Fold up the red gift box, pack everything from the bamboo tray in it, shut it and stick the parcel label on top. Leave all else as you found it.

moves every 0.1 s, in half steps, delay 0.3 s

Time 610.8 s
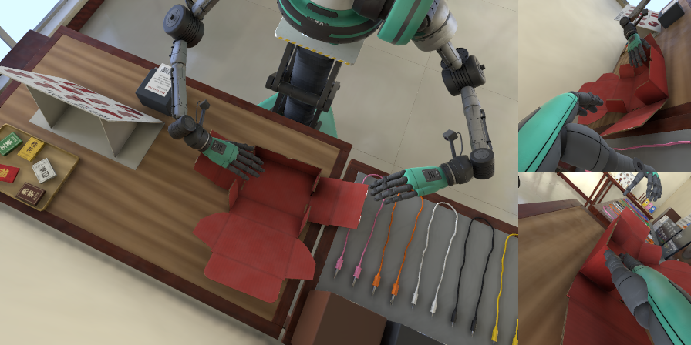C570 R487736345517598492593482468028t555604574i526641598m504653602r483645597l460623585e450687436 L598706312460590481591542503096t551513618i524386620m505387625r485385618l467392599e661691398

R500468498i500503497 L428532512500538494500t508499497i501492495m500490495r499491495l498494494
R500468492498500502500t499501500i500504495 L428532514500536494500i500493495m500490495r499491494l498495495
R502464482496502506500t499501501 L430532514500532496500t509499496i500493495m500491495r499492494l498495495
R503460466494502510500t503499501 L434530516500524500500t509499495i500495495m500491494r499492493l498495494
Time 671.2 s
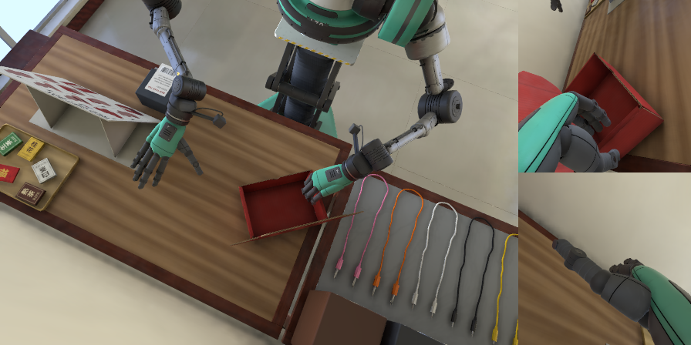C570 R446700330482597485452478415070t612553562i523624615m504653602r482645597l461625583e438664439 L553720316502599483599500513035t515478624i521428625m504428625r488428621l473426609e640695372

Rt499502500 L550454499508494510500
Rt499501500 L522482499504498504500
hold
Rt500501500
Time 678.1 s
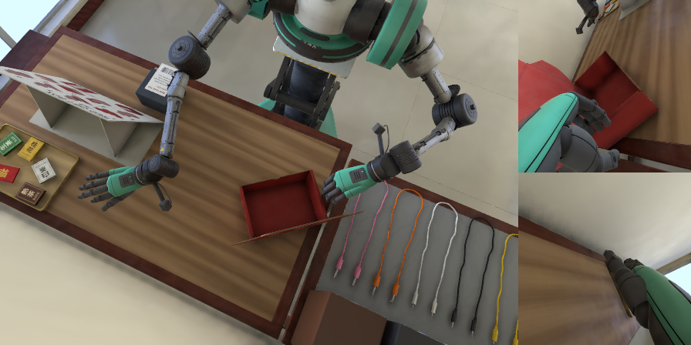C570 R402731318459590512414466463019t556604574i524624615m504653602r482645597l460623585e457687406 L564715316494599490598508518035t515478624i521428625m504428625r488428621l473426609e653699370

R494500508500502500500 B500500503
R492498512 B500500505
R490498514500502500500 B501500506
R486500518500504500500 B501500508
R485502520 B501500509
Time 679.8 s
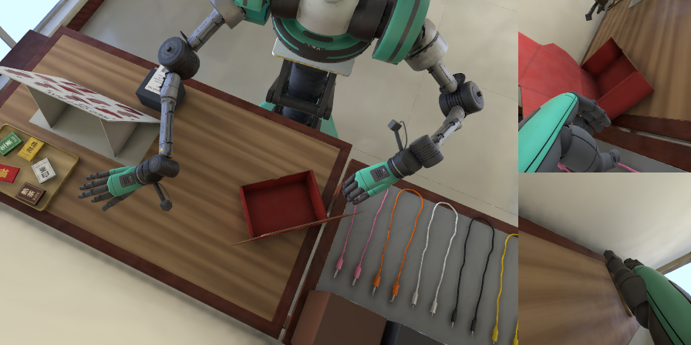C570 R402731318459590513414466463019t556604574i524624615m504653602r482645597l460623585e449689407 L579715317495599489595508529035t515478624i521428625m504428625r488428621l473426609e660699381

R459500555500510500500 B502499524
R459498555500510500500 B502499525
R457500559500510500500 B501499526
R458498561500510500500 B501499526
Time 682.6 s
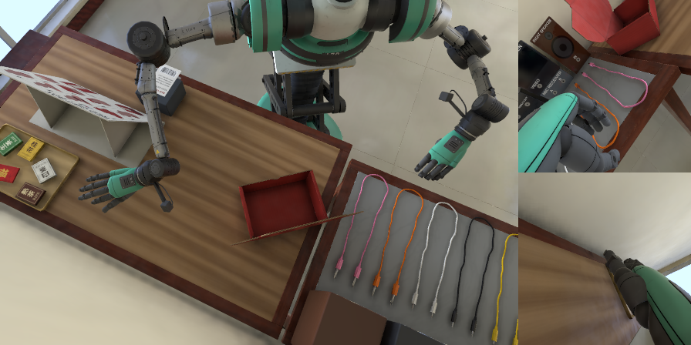C570 R403731317459590512414466462019t556604574i524624615m504653602r482645597l460623585e434669402 L633715336500599488572508569035t515478624i521428625m504428625r488428621l473426609e678699429

R484498518500504500500 B501499509
R488500514 B500500507
R490498512500502500500 B500500505
R496498508 B500500504
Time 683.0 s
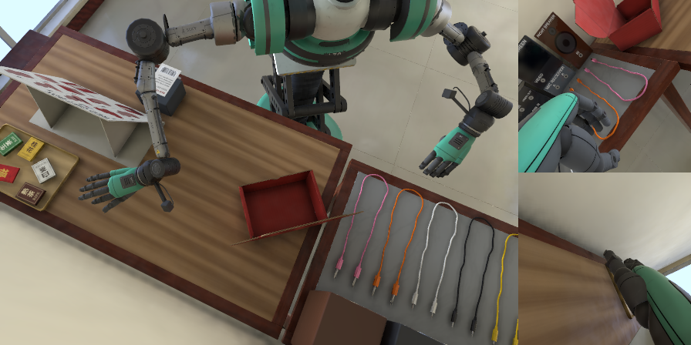C570 R404731317459590512414466462019t556604574i524624615m504653602r482645597l460623585e434666401 L636715337501599488570508571035t515478624i521428625m504428625r488428621l473426609e678699433

R496498506
R498502502
hold
hold
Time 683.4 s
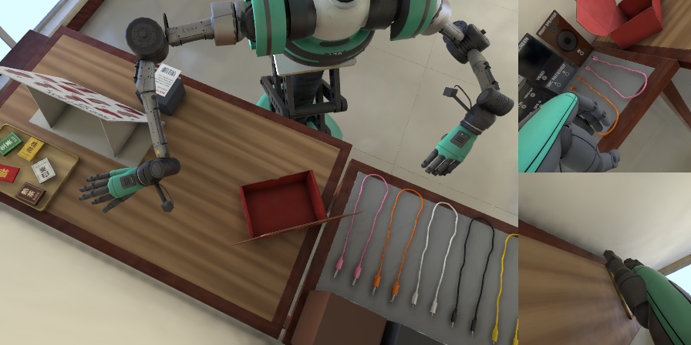C570 R404731316459590512414466462019t556604574i524624615m504653602r482645597l460623585e434664400 L638715339501599488569508572035t515478624i521428625m504428625r488428621l473426609e678699435

hold
R476504507502514504500
R450510511504528508500
R436516514506536508500
R434516514506538510500
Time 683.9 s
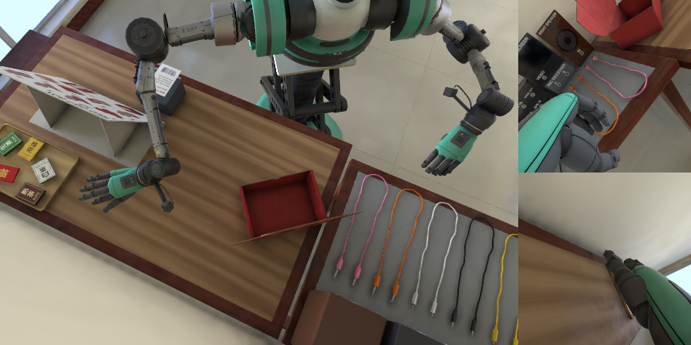C570 R404731317459590512414466462019t556604574i524624615m504653602r482645597l460623585e434664400 L638715339501599488569508572035t515478624i521428625m504428625r488428621l473426609e678699435

R432514514506538510500
R430516514508536510500
R428516518506532510500
R427520524506530510500
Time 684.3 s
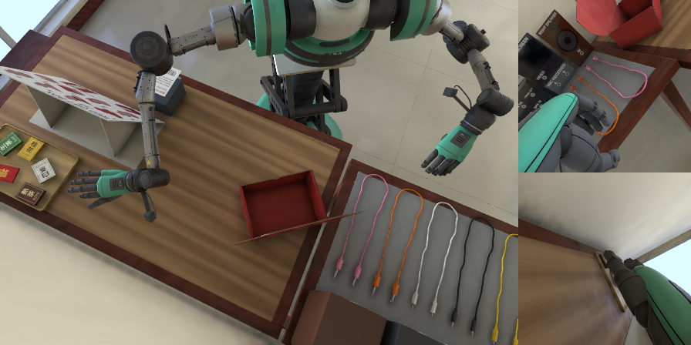C570 R392733320458588524409463480019t556604574i524624615m504653602r482645597l460623585e436671394 L638715339501599488569508572035t515478624i521428625m504428625r488428621l473426609e678699435

R427522530504522510500
R433526532504514508500
R447528529504508506500
R463530523
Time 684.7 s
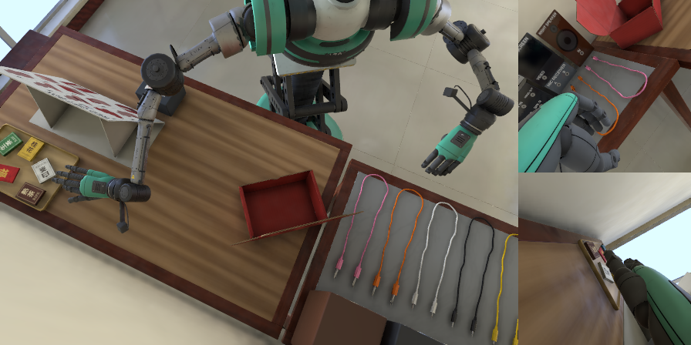C570 R378737324461584538409458500019t556604574i524624615m504653602r482645597l460623585e442681384 L638715339501599488569508572035t515478624i521428625m504428625r488428621l473426609e678699435

R478534513
R488532506
R498522500
hold
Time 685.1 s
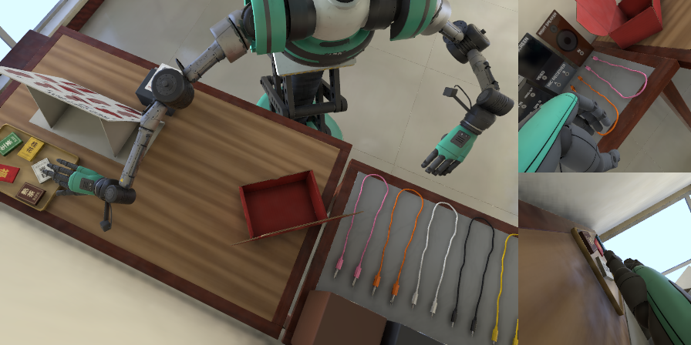C570 R368743330462582543411455506019t556604574i524624615m504653602r482645597l460623585e448686378 L638715339501599488569508572035t515478624i521428625m504428625r488428621l473426609e678699435

hold
hold
hold
R510502496498498500500
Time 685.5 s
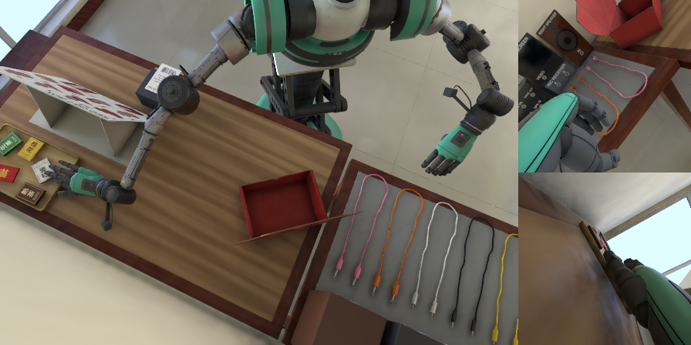C570 R366747330461581543411455506019t556604574i524624615m504653602r482645597l460623585e451689376 L638715339501599488569508572035t515478624i521428625m504428625r488428621l473426609e678699435

R520504491498496500500
R530502491498494498500
R536502489498492496500i500497502
R542502487498490496500i501492505
R546502485498490496500i502490506
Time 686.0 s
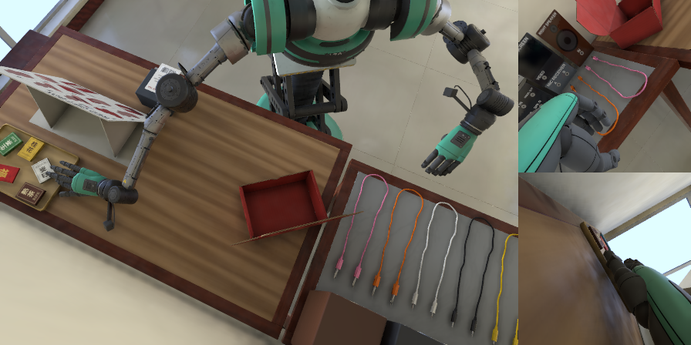C570 R368748330460582542411454505020t556604574i523626614m504653602r482645597l460623585e449688378 L638715339501599488569508572035t515478624i521428625m504428625r488428621l473426609e678699435

R548498485498488496500i501497502
R552496485498488496500i500502499
R556498485498488496500i499505497
R556498485496488496500
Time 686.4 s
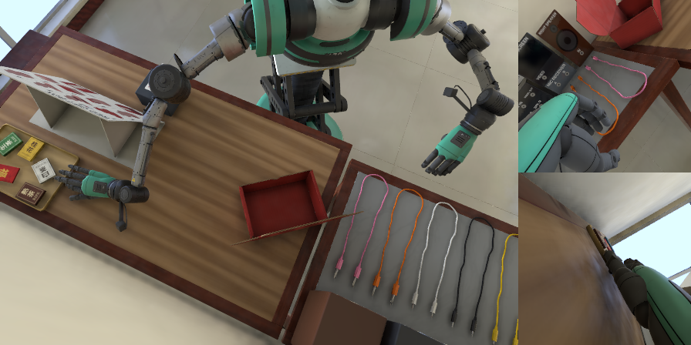C570 R374748327459583539410456501018t556604574i523622616m504653602r482645597l460623585e445686384 L638715339501599488569508572035t515478624i521428625m504428625r488428621l473426609e678699435

R556498483496488496500
R552498485496488496500
R534498489
R514500496500498498500i500499500
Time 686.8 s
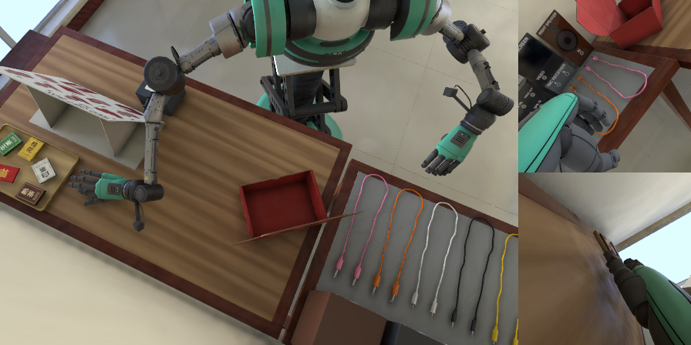C570 R386748323458584533410458493019t556604574i523624615m504653602r482645597l460623585e441683388 L638715339501599488569508572035t515478624i521428625m504428625r488428621l473426609e678699435

hold
hold
Ri500499501
R480486501500504500500i500500501
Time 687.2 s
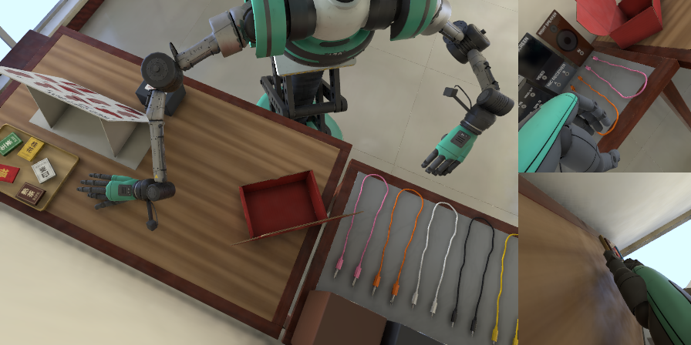C570 R393747321457586529410458489020t556604574i523625614m504653602r482645597l460623585e441682389 L638715339501599488569508572035t515478624i521428625m504428625r488428621l473426609e678699435

R444462497502510502500e506492486
R414452500502516504500
R402460509502516504500
R397482523502514506500
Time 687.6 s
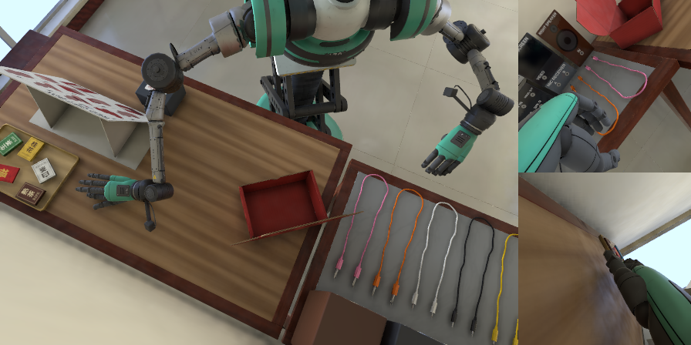C570 R391746321458586530409459490019t556604574i523624615m504653602r482645597l460623585e441682388 L638715339501599488569508572035t515478624i521428625m504428625r488428621l473426609e678699435

R391496531502514506500
R415504530502510506500
R456504517i500501500
hold
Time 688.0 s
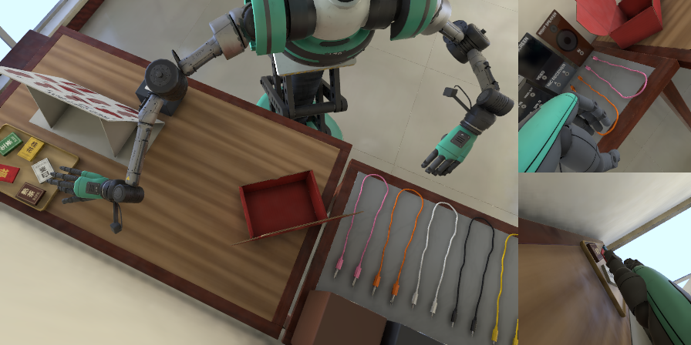C570 R371740324460584536410457499019t556604574i523624615m504653602r482645597l460623585e444682383 L638715339501599488569508572035t515478624i521428625m504428625r488428621l473426609e678699435

R498500500
hold
R500500500500500500500
Ri499493504m500492507
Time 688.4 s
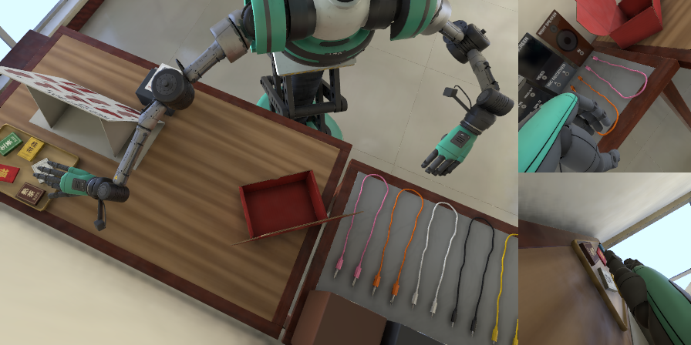C570 R363740327460583538410455502019t556604574i523623616m504653602r482645597l460623585e448685378 L638715339501599488569508572035t515478624i521428625m504428625r488428621l473426609e678699435

Ri499489506m500484514
Rm499484513
Rm499483512
Rm500482510
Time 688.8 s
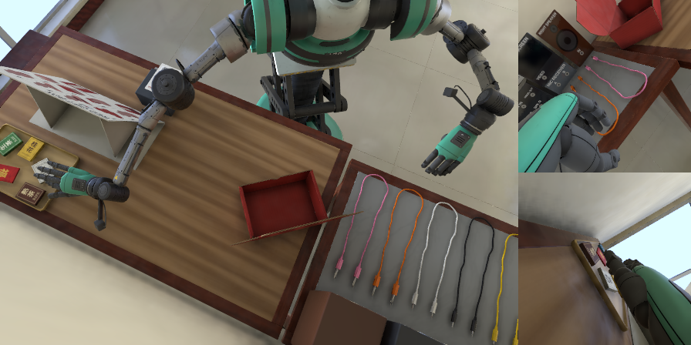C570 R363740327459583538411455502015t556604574i522619618m504649606r482645597l460623585e448685378 L638715339501599488569508572035t515478624i521428625m504428625r488428621l473426609e678699435

Rm500484508
Rm500488504
Rm500492502
Rm500494501
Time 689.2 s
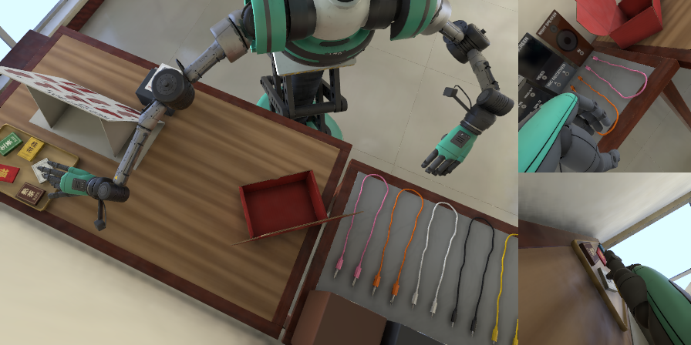C570 R363740327459583538411455502001t556604574i522612622m504629621r482645597l460623585e448685378 L638715339501599488569508572035t515478624i521428625m504428625r488428621l473426609e678699435

Rm500494500
Rm500495500
Rm500496500
hold
hold
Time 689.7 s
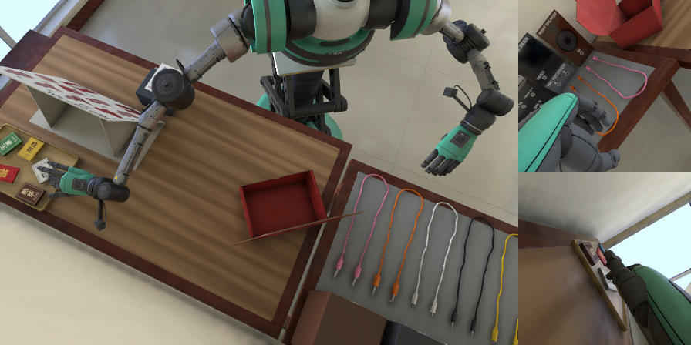C570 R363740327459583538411455502000t556604574i522612622m504611625r482645597l460623585e448685378 L638715339501599488569508572035t515478624i521428625m504428625r488428621l473426609e678699435

R500510502
R500522502
R500530500
R500528500
R500516500
R500506500
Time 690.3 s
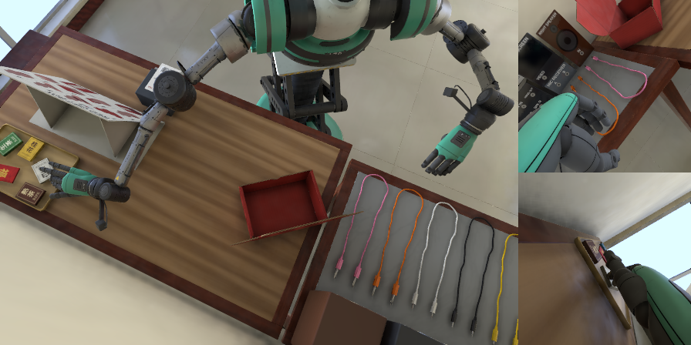C570 R363743327460583538410455502000t556604574i522612622m504610625r482645597l460623585e449686377 L638715339501599488569508572035t515478624i521428625m504428625r488428621l473426609e678699435

Ri501497501
Ri501495502
Ri501493503
R504502498i501493503m500500499
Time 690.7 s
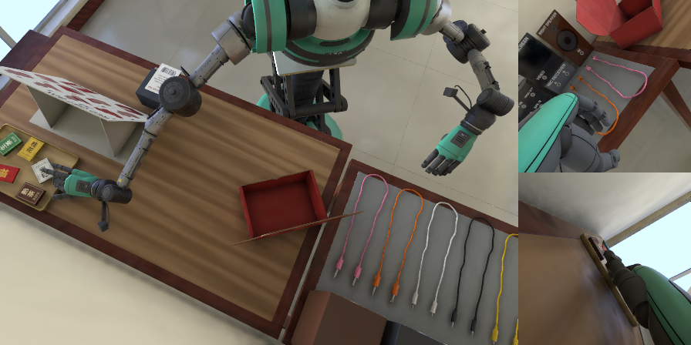C570 R363746327459583538411455502000t556604574i521613621m504610625r482645597l460623585e452688374 L638715339501599488569508572035t515478624i521428625m504428625r488428621l473426609e678699435

R510502496i502492503
R516504492i502492503
R520504489
R522504489
R522504489m500500501
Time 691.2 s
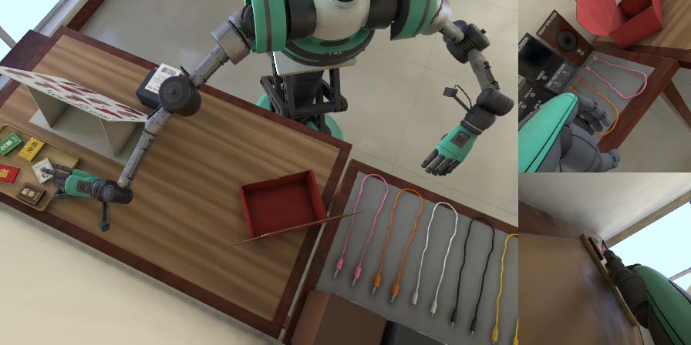C570 R364746327459583538411455502000t556604574i522612622m504609624r482645597l460623585e452688374 L638715339501599488569508572035t515478624i521428625m504428625r488428621l473426609e678699435

R518504492
hold
hold
hold
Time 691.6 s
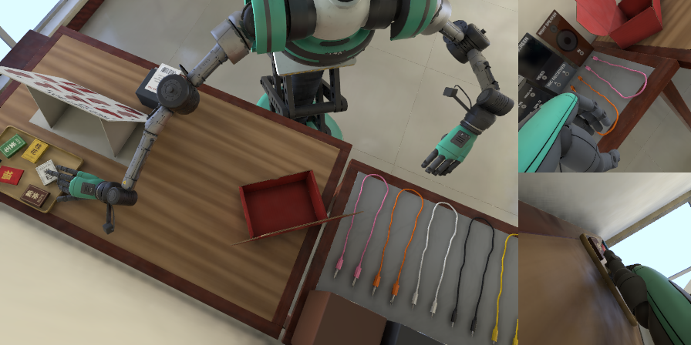C570 R367746325459583538411454502000t556604574i522612622m504610625r482645597l460623585e451688376 L638715339501599488569508572035t515478624i521428625m504428625r488428621l473426609e678699435

R528504487500494496500i501492503
R554504481498488494500
R571502476498484494500i500492503
R571502478498482494500
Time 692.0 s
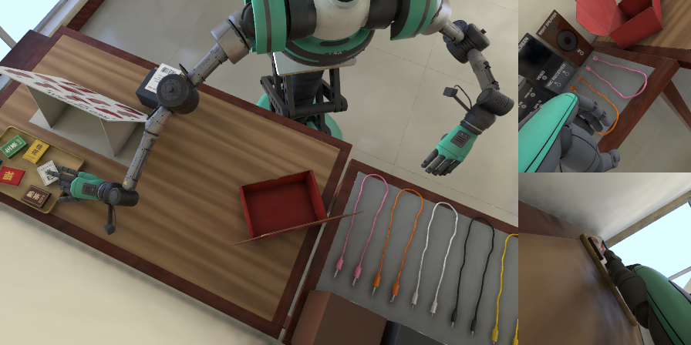C570 R368746325459583538411455502000t556604574i522612621m504610625r482645597l460623585e451688376 L638715339501599488569508572035t515478624i521428625m504428625r488428621l473426609e678699435

R571502478500482492500i501492503
R570502480500482492500
R570502480500480490500i503492503
R570500482500476490500
